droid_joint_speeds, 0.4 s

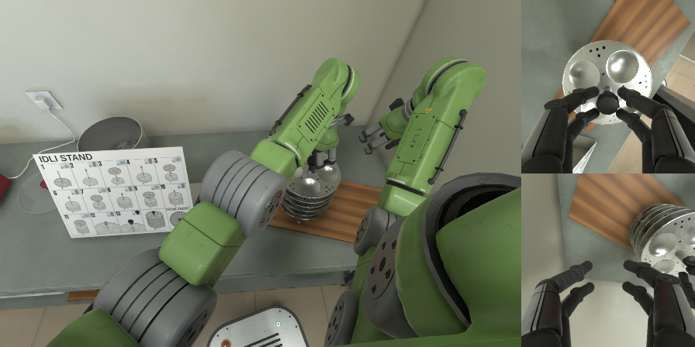R joints 46 -14 85 57 129 153 -12, 432 -484 289, 30 -1 -95, 2 100 0, 44, tips 18 -30 147, 18 30 146, -18 30 146, -18 -30 146. L joints -53 64 22 11 140 119 -162, 459 -307 250, -1 0 -100, -100 -9 1, 25, tips 19 20 147, 18 -21 147, -18 -21 147, -18 21 147. Torso joints 767. Base. Camera 101 -27 803, 54 -18 -82, -32 -95 0

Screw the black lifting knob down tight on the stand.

[0.00, 0.00, 0.00, 0.00, 0.00, 0.00, 0.00, 0.66, 0.000, 0.000, 0.000, 0.000, 0.000, 0.000, 0.000, 0.000, 0.000, 0.000, 0.000, 0.000, 0.00, -0.05, -0.19, 0.41, -0.16, 0.26, 2.01, 0.80, 0.000, 0.000, 0.000, 0.000, 0.000, 0.000, 0.000, 0.000, 0.000, 0.000, 0.000, 0.000, 0.000, 0.000, 0.000, 0.000]
